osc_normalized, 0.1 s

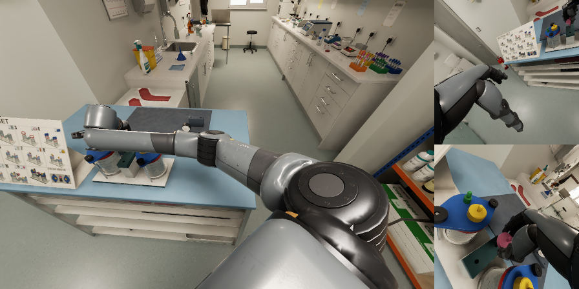R 732 -35 161, -2 -3 -100, 96 -29 -1, 34, tips 17 21 123, 26 71 124, 6 72 124, -14 42 56. L 371 481 404, 0 0 -100, -100 0 0, 96, tips 17 13 122, 29 -106 123, 6 -107 125, -18 -107 121. Base. Head -38 45. Camera 114 -50 629, 56 -44 -71, -62 -79 0

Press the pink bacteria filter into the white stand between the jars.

[-0.002, 0.003, -0.019, 0.000, 0.000, 0.000, 0.60, 0.000, 0.000, 0.000, 0.000, 0.000, 0.000, 0.000, 0.000, 0.000, 0.000, 0.000, 0.000, 0.000, 0.000, 0.000, 0.000, 0.000, 0.000, -1.00, 0.000, 0.000, 0.000, 0.000, 0.000, 0.000, 0.000, 0.000, 0.000, 0.000, 0.000, 0.000, 0.000, 0.000, 0.000, 0.000, 0.000]
